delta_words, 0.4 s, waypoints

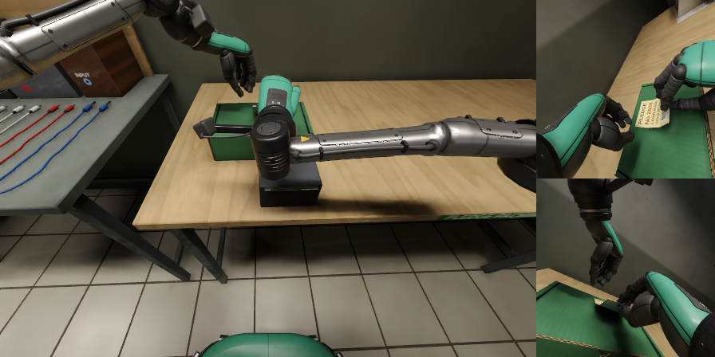R 1 208 403, -3 65 76, 15 -74 65, 0, tips 15 40 123, 25 49 125, 7 52 124, -10 44 56, -22 42 51. L -61 197 471, 13 98 12, -75 18 -63, 11, tips 15 -34 124, 21 -59 126, 4 -60 125, -13 -60 122, -28 -62 109. Base. Head 0 30. Camera 336, 0 76 65, 100 0 0

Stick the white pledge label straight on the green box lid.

R right 0t503515494i496490495m499491495r500499500l501499501 L right 63 down 23 away 15 tipaway 2 ccw 2 tipright 3 close 1t500500500i500500500m500500500l500500500 B500500500
